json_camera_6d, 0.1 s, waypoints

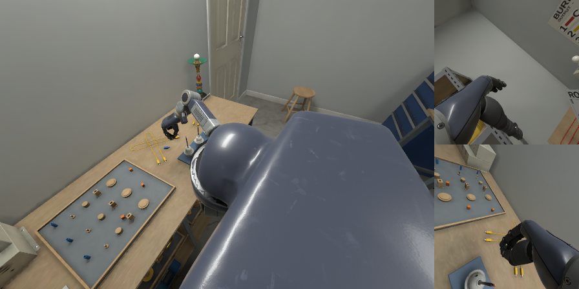R -233 -41 796, -4 69 72, -100 3 -8, 0, tips 15 41 123, 24 54 126, 5 47 123, -10 43 56, -22 42 51. L -500 506 -31, -56 83 7, 58 33 74, 96, tips 15 12 123, 21 -106 124, 4 -106 125, -13 -107 122, -28 -104 102. Base. Head -70 46. Camera 722, 0 -69 -72
{"right": {"position": [-0.233, -0.041, 0.796], "rotation": [0.077, 0.721, -0.689, -0.996, 0.031, -0.078], "gripper": 0.000, "thumb": [0.015, 0.041, 0.123], "index": [0.024, 0.054, 0.126], "middle": [0.005, 0.047, 0.123], "ring": [-0.010, 0.043, 0.056], "little": [-0.022, 0.042, 0.051]}, "left": {"position": [-0.500, 0.506, -0.031], "rotation": [-0.593, -0.452, 0.667, 0.581, 0.333, 0.742], "gripper": 0.096, "thumb": [0.015, 0.012, 0.123], "index": [0.021, -0.106, 0.124], "middle": [0.004, -0.106, 0.125], "ring": [-0.013, -0.107, 0.122], "little": [-0.028, -0.104, 0.102]}, "base": [0.000, 0.000, 0.000], "head": [-1.223, 0.805]}

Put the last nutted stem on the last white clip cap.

{"right": {"position": [-0.191, -0.060, 0.788], "rotation": [0.303, 0.689, -0.659, -0.952, 0.192, -0.238], "gripper": 0.000, "thumb": [0.016, 0.047, 0.121], "index": [0.023, 0.048, 0.123], "middle": [0.006, 0.046, 0.123], "ring": [-0.010, 0.043, 0.056], "little": [-0.021, 0.042, 0.051]}, "left": {"position": [-0.500, 0.506, -0.031], "rotation": [-0.592, -0.453, 0.666, 0.582, 0.332, 0.743], "gripper": 0.096, "thumb": [0.015, 0.012, 0.123], "index": [0.021, -0.106, 0.124], "middle": [0.004, -0.106, 0.125], "ring": [-0.013, -0.107, 0.122], "little": [-0.028, -0.104, 0.102]}, "base": [0.000, 0.000, 0.000], "head": [-1.213, 0.807]}
